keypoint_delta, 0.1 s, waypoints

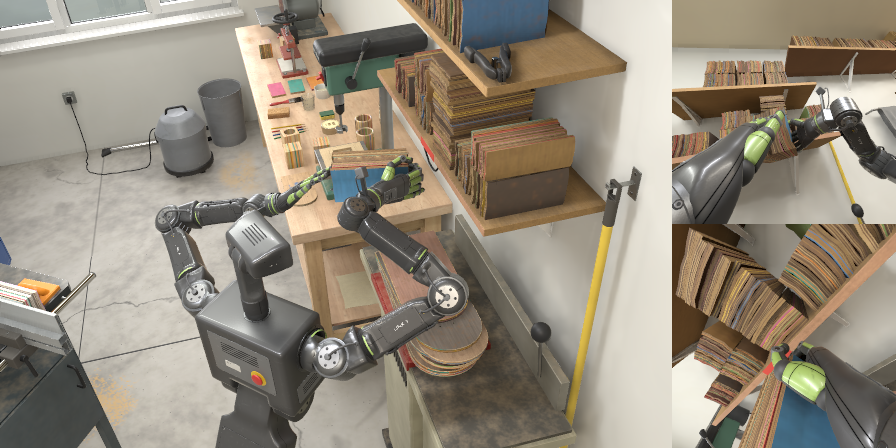R 69 939 1478, 3 0 100, 100 8 -3, 0, tips 54 85 79, 23 88 106, 5 91 112, -15 91 107, -40 123 85. L -127 1047 1462, 85 28 -45, -38 91 -15, 29, tips 55 -104 75, 26 -141 100, 4 -154 101, -17 -145 97, -40 -122 87. Camera 1467, -5 60 80, 100 9 0

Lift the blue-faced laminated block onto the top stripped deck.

R521591519457497493456497500t500500500i500492499m501494500r501488499l500501499 L527589478503508522497538518t500500500i500498497m499514513r498502502l500498498
